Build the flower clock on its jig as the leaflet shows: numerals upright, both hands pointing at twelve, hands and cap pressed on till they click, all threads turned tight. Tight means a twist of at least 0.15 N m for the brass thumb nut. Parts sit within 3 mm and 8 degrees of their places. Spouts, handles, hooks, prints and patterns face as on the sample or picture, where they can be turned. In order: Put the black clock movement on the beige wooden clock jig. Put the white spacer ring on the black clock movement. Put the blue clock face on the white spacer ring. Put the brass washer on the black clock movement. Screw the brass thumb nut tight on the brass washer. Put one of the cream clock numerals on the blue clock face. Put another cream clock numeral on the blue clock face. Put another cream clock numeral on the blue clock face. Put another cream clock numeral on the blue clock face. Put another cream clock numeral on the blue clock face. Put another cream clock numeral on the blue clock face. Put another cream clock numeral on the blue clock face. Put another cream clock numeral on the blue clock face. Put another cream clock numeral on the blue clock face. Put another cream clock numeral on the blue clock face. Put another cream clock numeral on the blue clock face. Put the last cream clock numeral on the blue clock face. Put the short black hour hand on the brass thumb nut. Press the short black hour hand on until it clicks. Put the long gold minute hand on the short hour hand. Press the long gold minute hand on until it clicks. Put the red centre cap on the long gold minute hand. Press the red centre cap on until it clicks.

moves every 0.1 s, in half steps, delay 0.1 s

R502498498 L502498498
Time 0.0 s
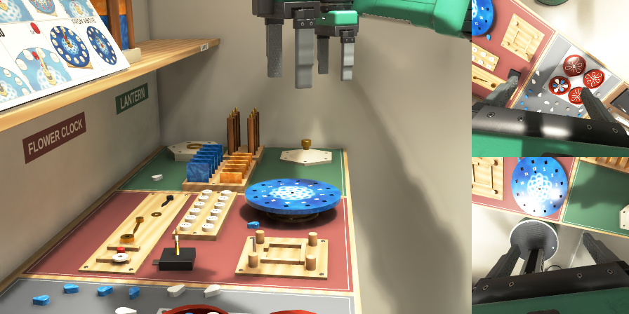C516 R549542544500600500478500598110e571500633 L517529443500600500523500403110e586488382

L505498497
R505498497 L509498496 B501501498
R505498495500498500500 L512498492500498500500 B503501495
R506498491500496500500 L514498488500496500500 B504502493
R504500491500496500500 L517500487500496500500 B505502492
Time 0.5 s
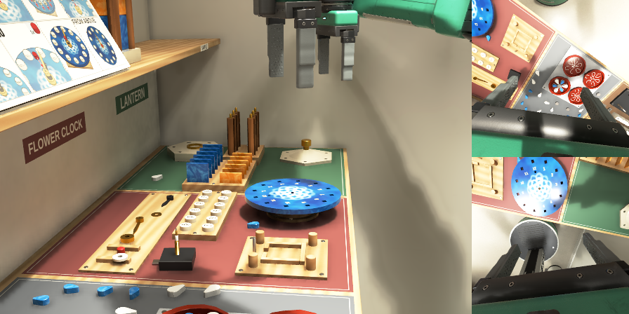C516 R550542544500600500479500598110e571500633 L517529443500600500523500403110e586488381

R506498489500496500500 L523498486500496500500 B506503490
R508498487500496500500 L526498482500496500500 B507503487
R510498488500494500500 L528498479500494500500 B508504485
R511498486500494500500 L533498478500494500500 B509504484
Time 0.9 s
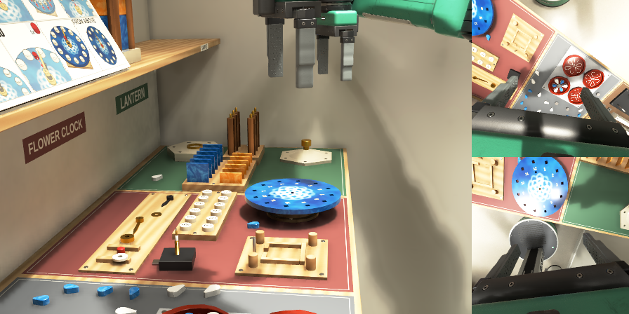C516 R549542544500600500478500598110e571500633 L517529443500600500523500403110e583488378

R511498484500492500500 L535498476500492500500 B510504483
R511498482500492500500 L537500474500492500500 B511504481
R511498482500492500500 L542498473500492500500 B512505479
R511498482500492500500 L542498471500492500500 B513506478
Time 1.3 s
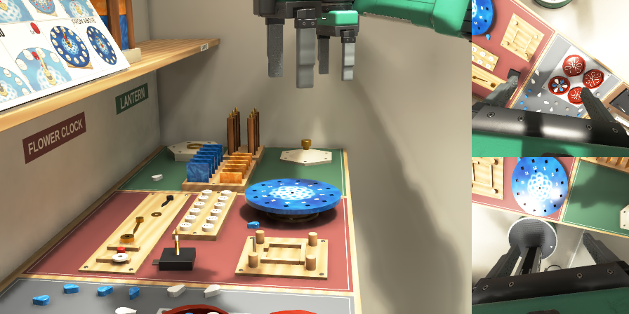C516 R550542544500600500478500598110e572499633 L517529443499600500523500403110e578488373

R512498480500492500500 L544498470500492500500e531498465 B513506478
R512498478500490502500 L546498470500490500500e531500465 B513506477
R512498478500490502500 L546498470500490498500e531502465 B514506476
R514498480500490500500 L546498470500490498500e531502465 B514506476
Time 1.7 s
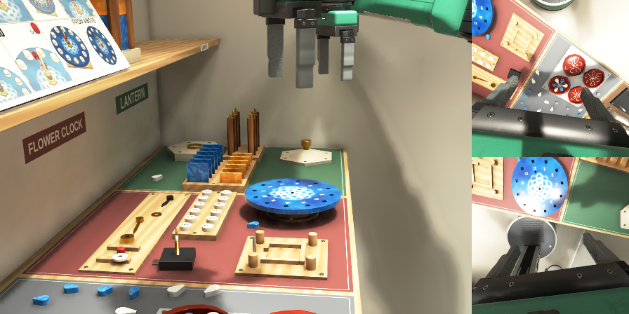C516 R550542544500600500478500598110e573499633 L517529443499600500523500403110e571488367

R512498480500490500500 L544498470500490500500 B514506476
R512500480500492500500 L546500470500492500500 B514506476
R514498480500492500500 L548498470500492500500 B514506476
R512498480500490500500 L544498470500490500500 B513505477
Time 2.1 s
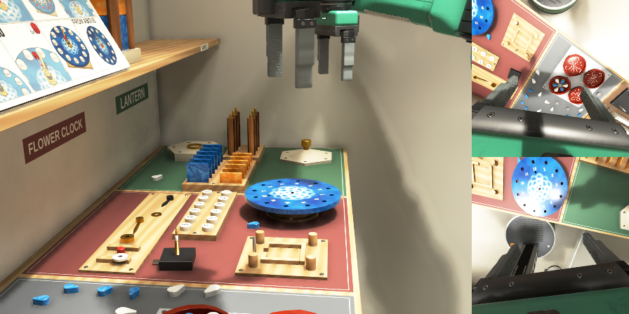C516 R550542544500600500478500598110e574498633 L517529443499600500523500403110e562489363

R512498480500490500500 L542498471500490500500 B513505477
R511500482500492500500 L542498473500492500500 B513505478
R511500484500492500500 L539498475500492498500 B512506479
R511498484500492500500 L537498474500492498500 B511505481
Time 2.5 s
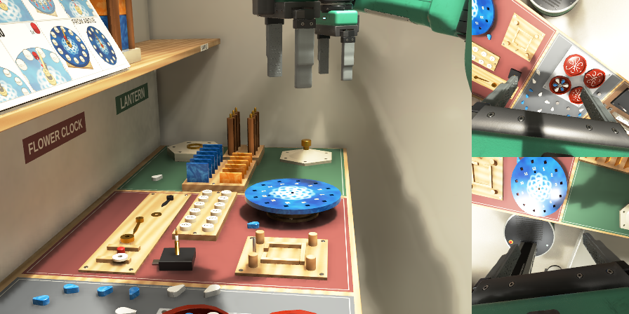C516 R550542544500600500479500598110e574497633 L517529443499600500523501403110e554490359

R511498484500494500500 L537498476500494500500 B510505482
R511498486500494500500 L535498478500494500500 B510504483
R508498489500494500500e490494490 L528498481500494500500 B508504485
R506498489500494500500e491492492 L525498484500496500500 B507503487
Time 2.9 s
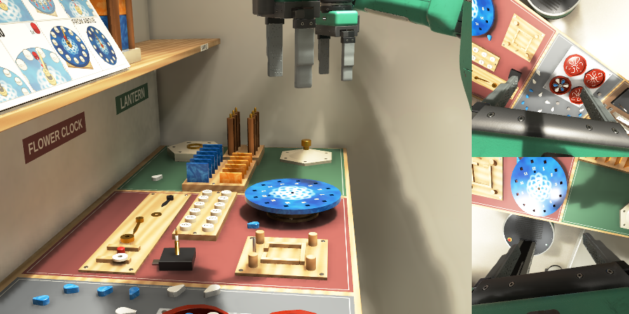C516 R550542544500600500479500598110e575496633 L517529443499600501523501403110e548491357

R508498491500496500500 L523498486500496500500 B507503489
R507500493500496500500 L520498489498496500500e510496492 B506502491
R505500495 L514498492e507496493 B504502493
R505500497 L511498494500498500500e507498495 B502501495
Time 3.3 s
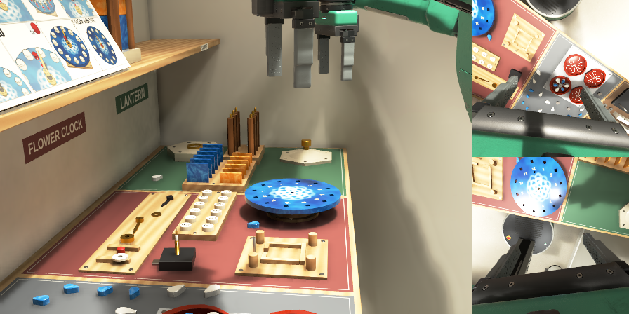C516 R550542544500600500479500598110e575495633 L517529443499600500523500403110e544491356

R505498497 B502501497
hold
L502498500
hold
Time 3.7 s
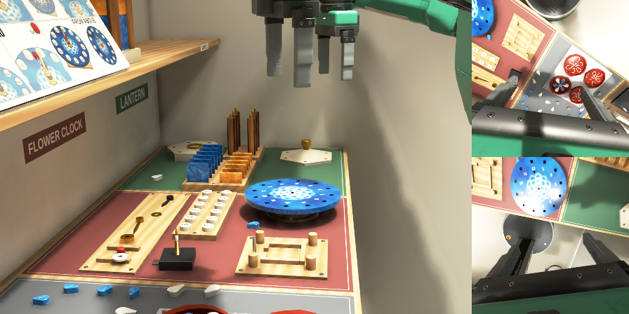C516 R550542544500600500479500598110e575495633 L517529444499600500523500403110e543491356

hold
hold
R502504500 L502504500
R502514500e498518500 L502514500e498516502
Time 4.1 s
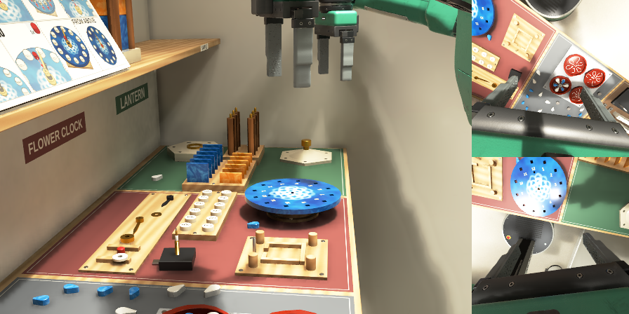C516 R550542544500600500479500598110e575495633 L517529443500600500523500403110e543491356

R502528500e500532500 L502528500e498532502
R502540500e500542500 L502540500e498542502
R502548500e498548500 L502548500e498546502
R502548500e498548500 L502548500e498546500
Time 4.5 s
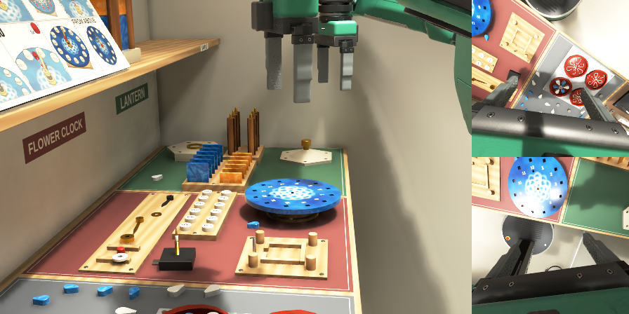C516 R549548544500600500479500598110e575501633 L517535443500600500523500403110e543497356

R502544500e498544500 L502542500e498544502
R502538498e498540500 L502538500e498540502
R504536499e500540500 L504536501e498538502
R502536500e500540500 L504536501e500540502
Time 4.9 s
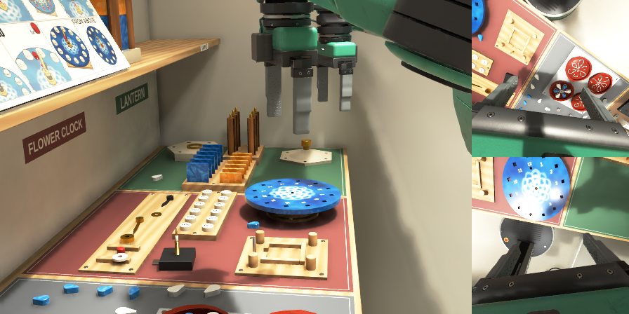C516 R549557544500600500479500598110e575510633 L516544444499600500523500403110e543506356

R502540500e500544500 L502540500e498544502
R502544500e498546500 L502544500e498546502
R502540500e498544500 L502540500e498542502
R502538500e500540500 L502538498e500540502
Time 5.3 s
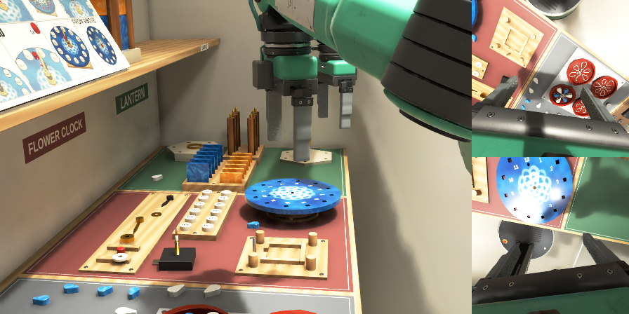C516 R550567544500600500479500598110e575519633 L517554444500600500523500403110e543515356

R502540500e500544500 L502540498e500542502
R502538500e500544500 L502538500e498544502
R502532500e500540500 L502532500e497540504
R502520500e500528498 L502520500e497528504
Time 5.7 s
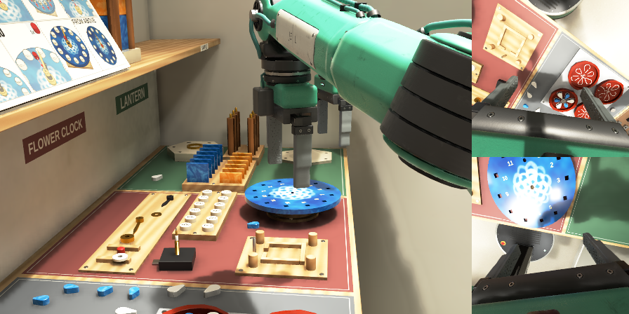C516 R550575544500600500479500598110e575528633 L517562443499600500523500403110e543524356

hold
hold
hold
hold
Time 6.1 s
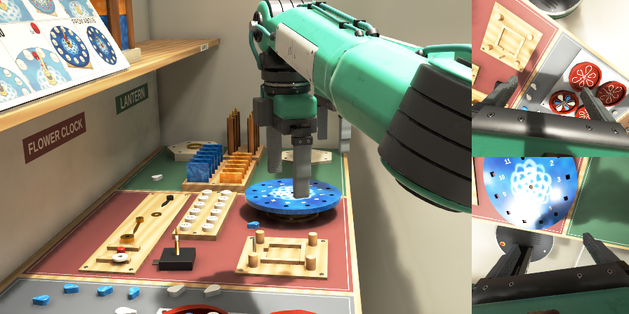C516 R550578544500600500479500598110e575532633 L517565443500600500523500403110e543528356

hold
R484508499500506500460 L490512512500502500462
R464514499500514500460 L475528526500506500500
R439524501500524500460 L456546541500510500500
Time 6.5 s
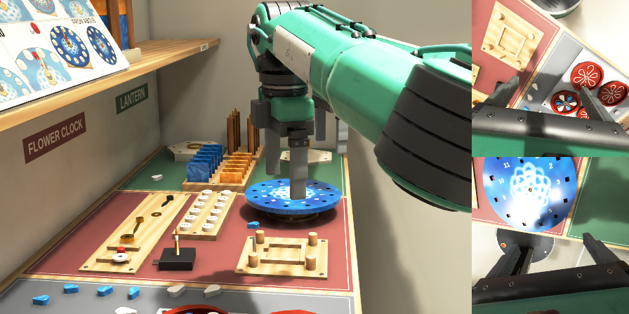C516 R547579544500600500482500598110e575532633 L515567445499600500521500402095e542528357

R420530502500532500500 L442558552500512500500
R410534502500536502500e471512480 L434566559500514500500
R408534501500536502460 L434568559500514500500
R410534502500536502480 L436566559502514502500
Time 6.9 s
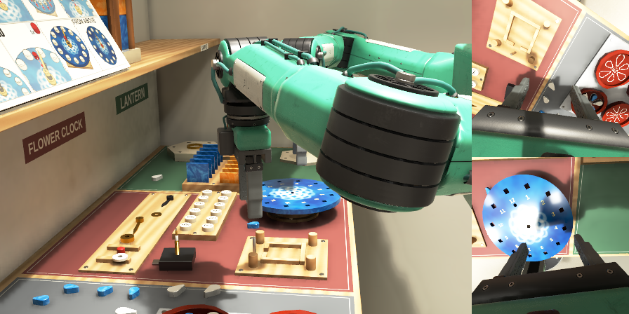C516 R530586545501600500506500600070e569535629 L502580456500600500512500401072e532532367

R409534499500536502500 L434568561502516502500e454522563
R408534501500536502500 L434568559500516502500
R413532500500534502500 L437562557500514502500
R431526501500528502500 L449550546502510500500
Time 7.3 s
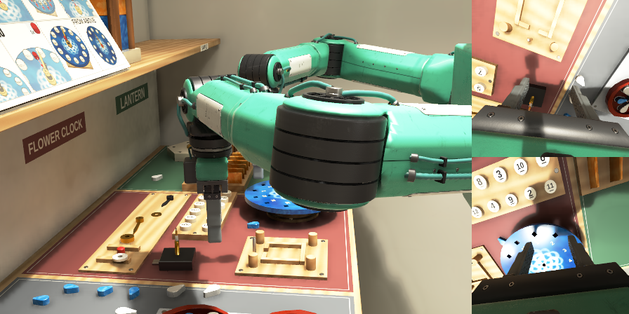C516 R510594546501600500532500595060e562539623 L488595469500600500501500400072e521537380

R453516500500520502500 L466534530502508500500
R478506498 L485516516
L497502506
R502498500
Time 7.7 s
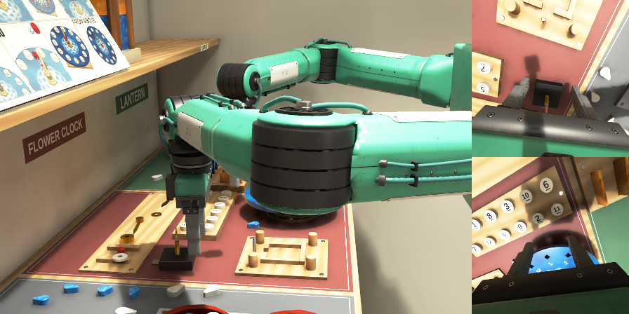C516 R501598546500600500543500590060e557541619 L481602475501600500496500400072e517541389

hold
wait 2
R502496498
L502496498
hold
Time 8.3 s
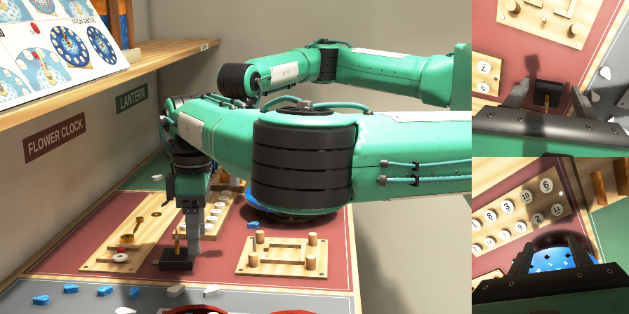C516 R501598546500600500543500590060e557541619 L481601475500600500497500400072e517541389

hold
L502498500
hold
L494502501
L479506502
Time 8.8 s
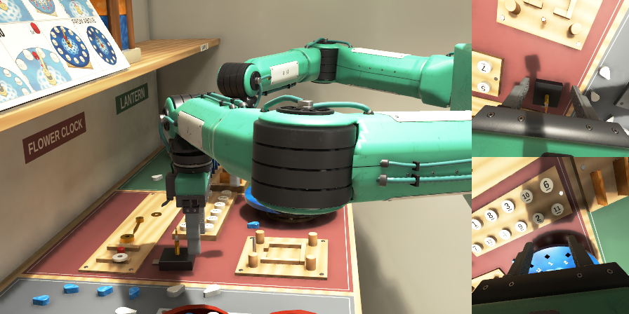C516 R501597546500600500543500590060e557541619 L481601475500600500497500400072e517541389

L467514502
L461520503500500502500
L469522502
L486524501
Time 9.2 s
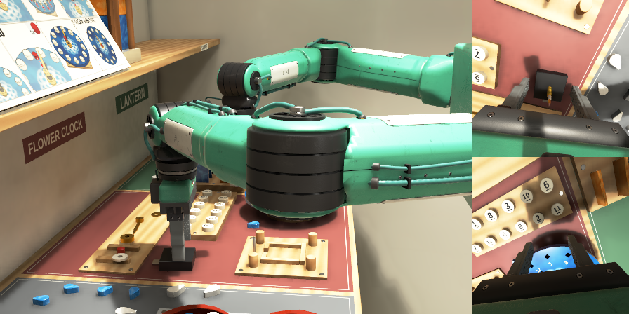C516 R501597546500600500543500590060e557541619 L473605476500600500497500400072e516543392

L498520500
hold
hold
hold
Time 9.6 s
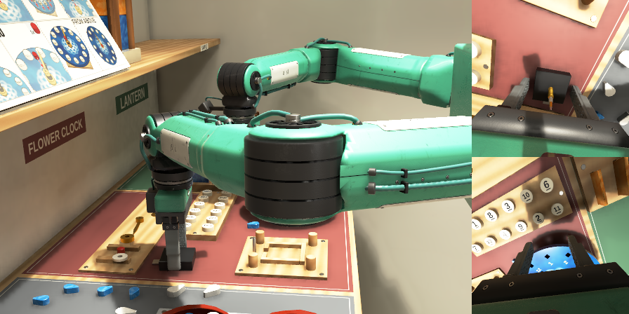C516 R501597546500600500543500590060e557541619 L472608476499600500497500400072e515545393

L502498498500500500460
L502498498500500500460
L502498500500500500460
L502498500500500500490
L504488499500500500490e499488504
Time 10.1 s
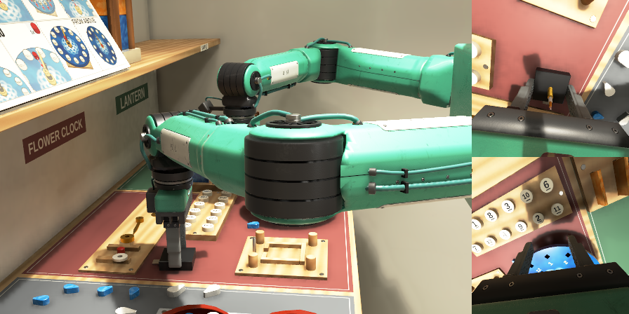C516 R501597546500600500543500590060e557541619 L472608476500600500497500400055e515545393

L510470500500500500490
L534458502500502500500
L572458505500506500500
L601466504500508500500
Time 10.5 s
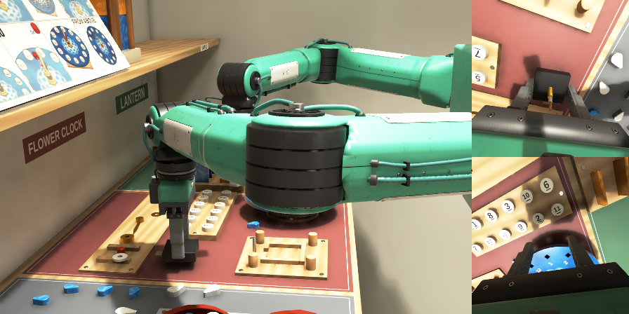C516 R501597546500600500543500590060e557541619 L474604476500600500496500400055e516542392

L613470506500508500500e513480476
L615478507500508500500
R502498500 L616490509500510498500
L608500508500510498500
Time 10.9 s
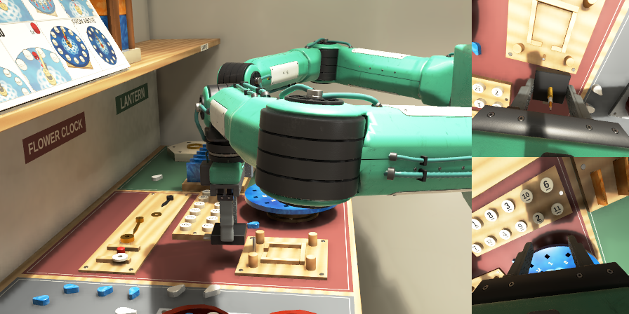C516 R501597546500600500543500590060e557541619 L498597477498600500490500400055e518538386

L597506506500508498500
L570516505
L532528504e495512505
L510532502e495514503
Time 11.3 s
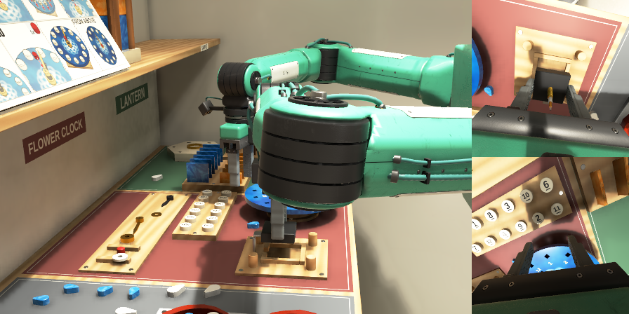C516 R501597546500600500543500590060e557541619 L517599478499600501485500401055e519539385

L500522500e498512502
L500510498e500508500
hold
hold
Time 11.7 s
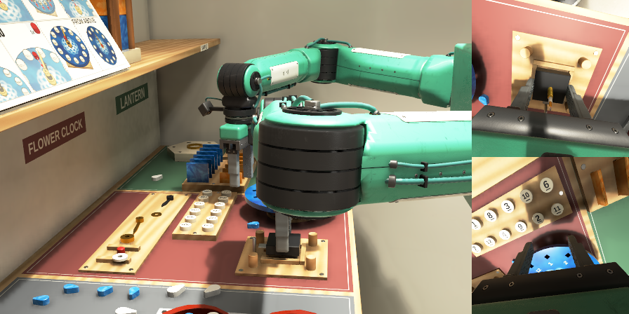C516 R501598546500600500543500590060e557541619 L518604479500600501485501401055e518541386

L502498500
hold
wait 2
L502502500
L502508500
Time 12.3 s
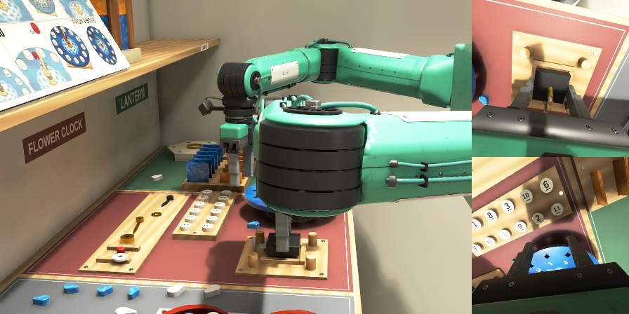C516 R501597546500600500543500590060e557541619 L518604479500600501485501401055e518541386

L502510498
hold
hold
L502498500
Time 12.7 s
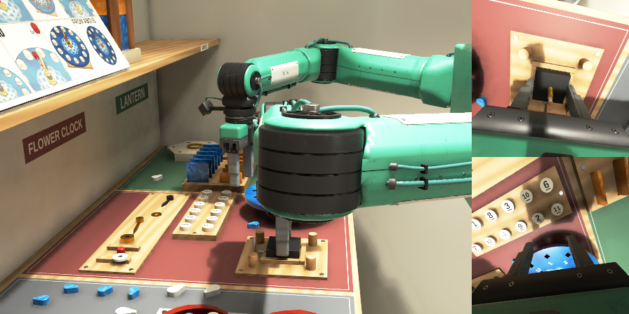C516 R501597546500600500543500590060e557541619 L518606479500600501485501401055e518542386

hold
L502500500
L502504500
L502506498
hold
L502500500500500500513
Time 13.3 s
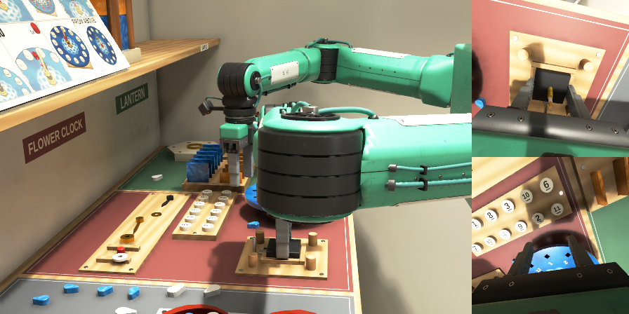C516 R501597546500600500543500590060e557541619 L518607479500600501485501401055e518542386

hold
hold
hold
L500488498
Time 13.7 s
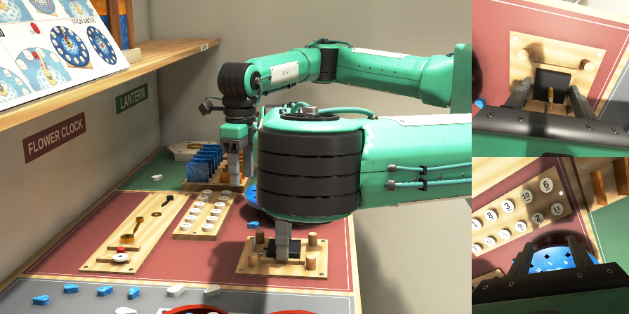C516 R501597546500600500543500590060e557541619 L518607479500600501485501401068e518542386

L500470498
L502446500500500500468
L500420500
L478426500e506460503
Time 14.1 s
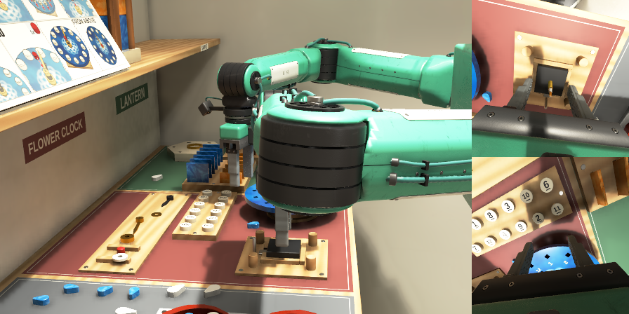C516 R501597546500600500543500590060e557541619 L518599479500600501485501401051e518539386

L437462499
L407498495
L398514493
L399520494
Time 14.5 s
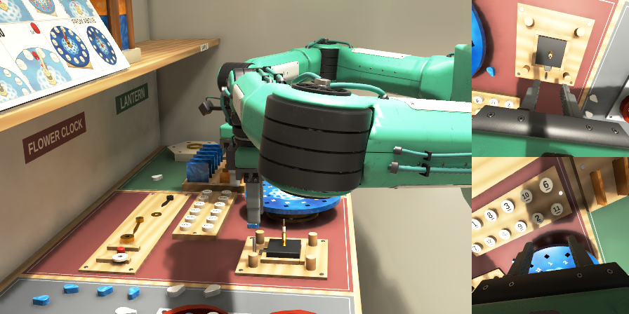C516 R501597546500600500543500590060e557541619 L503592478500600501485501401036e519535386

L401522496e488514522
L401522496e487512526
L399520496e483516536
L399522496e483518539
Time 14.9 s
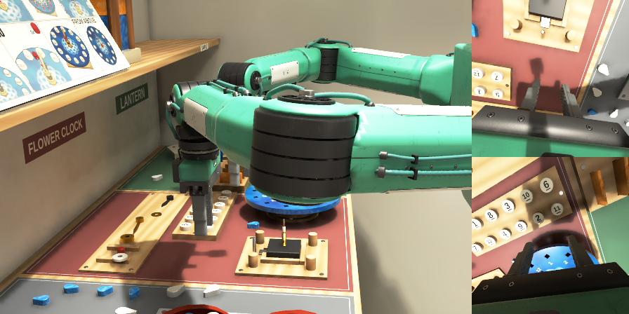C516 R501597546500600500543500590060e557541619 L481597477501600501485501401036e517538390

L397524495e481518545
L399522496e483516548
L403520496
L415518497
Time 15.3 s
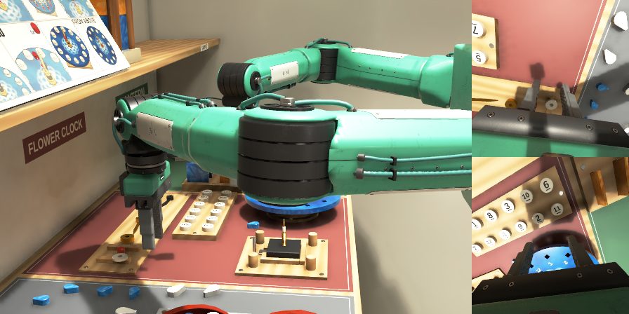C516 R501597546500600500543500590060e557541619 L459602476501600501485501401036e513542398

L438514497
L464510499
L486508499
L498504500500502502500
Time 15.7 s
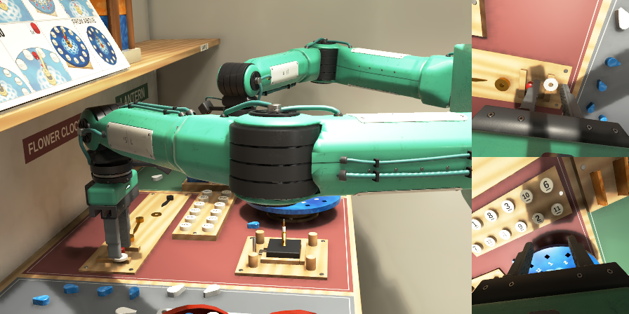C516 R501597546500600500543500590060e557541619 L447605476500600501485501401036e511545406

hold
L502500500
hold
hold
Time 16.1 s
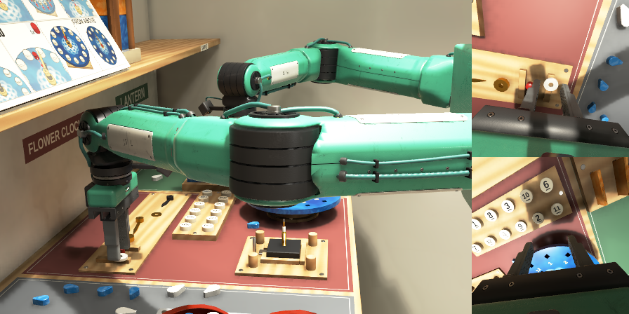C516 R501597546500600500543500590060e557541619 L447606476500600500484500401036e511545407

L502504498
L502512498
L502510498
L502502498
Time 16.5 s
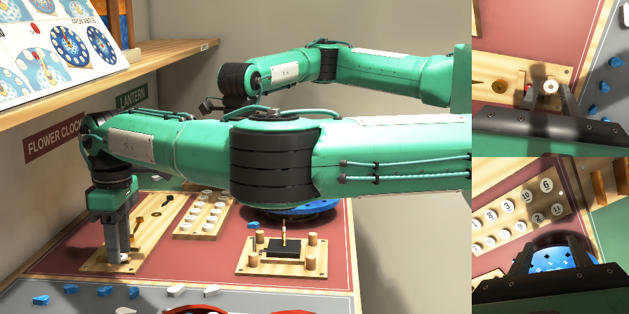C516 R501597546500600500543500590060e557541619 L447607475500600500484500401036e511546407

hold
L502498498500500500464
hold
L502498500
hold
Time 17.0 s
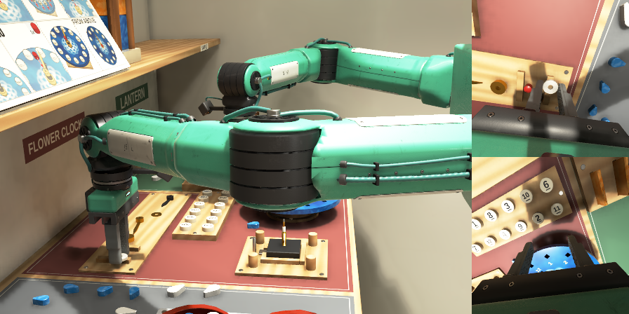C516 R501597546500600500543500590060e557541619 L447608475500600500484500401025e511546407

L510494500
L522486500
L545478500
L573476503e511482463
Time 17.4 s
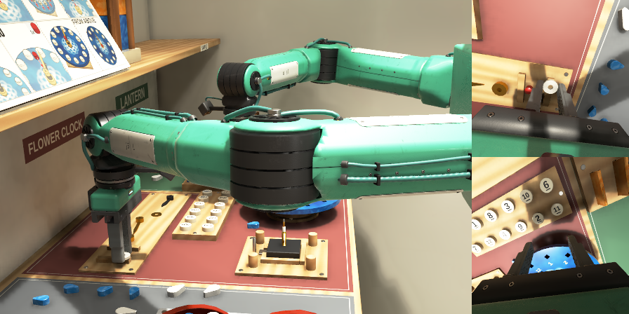C516 R501597546500600500543500590060e557541619 L449607475500600500484500401025e511546405

L591476503e514480456
L599476504e513484460
L601474504e512488466
L601476504e511490472
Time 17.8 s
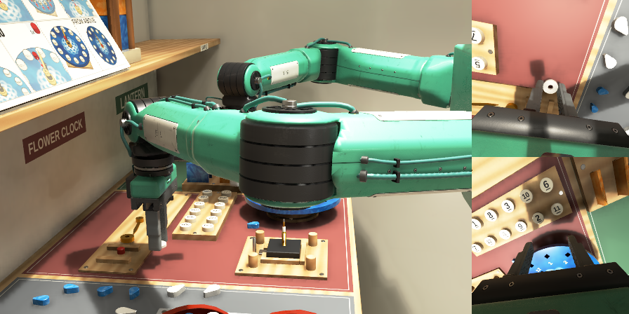C516 R501597546500600500543500590060e557541619 L467602476499600500484500401025e514542395

L601476504e511490476
L601474504e510488479
L601474504e509486483
L601476504e509484485
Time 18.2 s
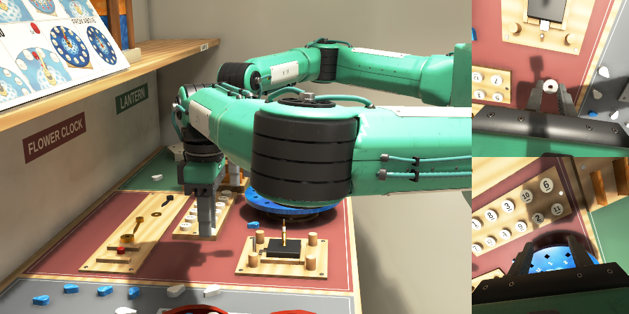C516 R501597546500600500543500590060e557541619 L488597477499600500484500401025e517539388

L599476504
L599478504
L585482503
L562490503
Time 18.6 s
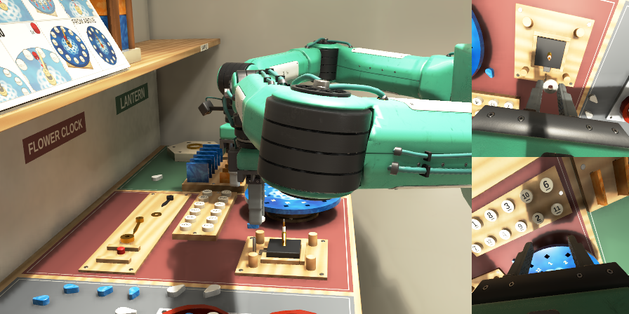C516 R501597546500600500543500590060e557541619 L509592478499600501484500401025e519535385

L538496503
L518502501
L506504499
hold
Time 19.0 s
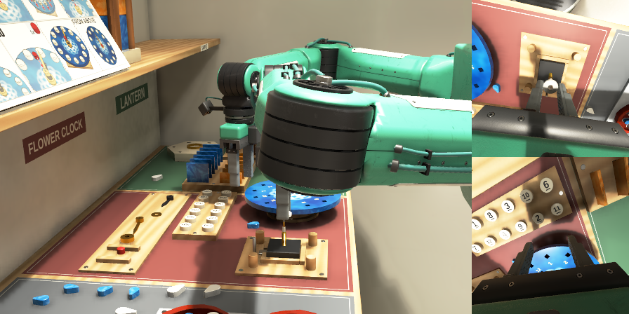C516 R501597546500600500543500590060e557541619 L518591479500600500484500401025e519535386

L500500500
hold
hold
hold
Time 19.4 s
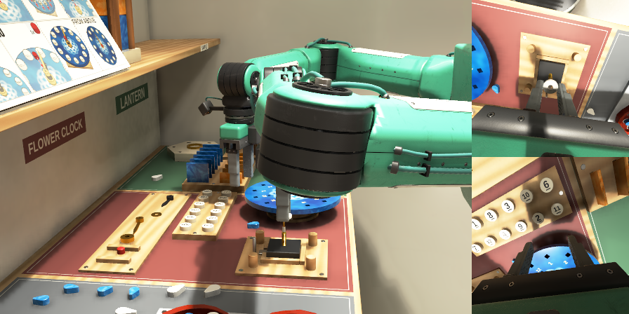C516 R501597546500600500543500590060e557541619 L518592479500600500484500401025e519535386

L502502500
L502512500
L500522500
L500526500
L502526500e497508504
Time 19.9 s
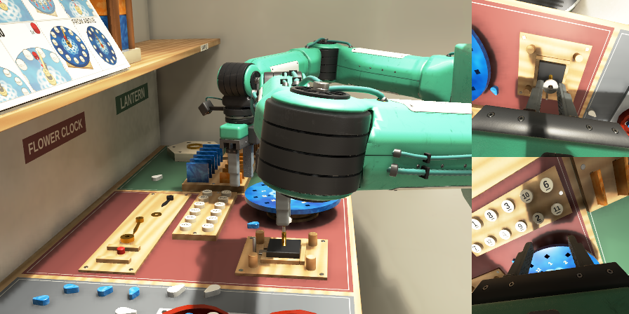C516 R501597546500600500543500590060e557541619 L518594479500600500484500401025e519536386

L502520500
L502510500
L502504498
L502500498
